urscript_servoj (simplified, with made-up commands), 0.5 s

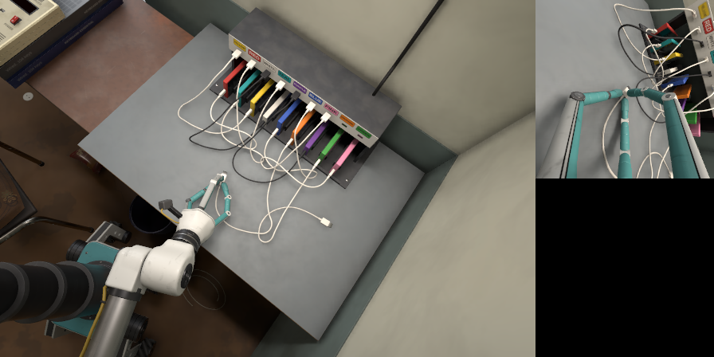R joints -40 13 3 126 4 -30 69, 399 -326 14, 83 2 -56, 30 -86 41, 10, tips 0 -12 199, 10 6 198, -10 6 199. Torso joints 465. Base. Camera 180 -464 841, 32 3 -95, 33 -94 8
servoj([-0.7045, 0.2255, 0.0489, 2.2058, 0.0734, -0.5234, 1.1988])
rq_move(240)
set_thumb([0.000, -0.012, 0.199])
set_index([0.010, 0.006, 0.198])
set_middle([-0.010, 0.006, 0.199])
set_torso([0.465])
set_base([0.000, 0.000, 0.0000])

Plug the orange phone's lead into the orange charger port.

servoj([-0.7117, 0.2379, 0.0459, 2.2044, 0.0835, -0.5122, 1.1944])
rq_move(255)
set_thumb([0.000, -0.008, 0.199])
set_index([0.005, 0.003, 0.197])
set_middle([-0.005, 0.003, 0.198])
set_base([0.000, 0.000, -0.0001])
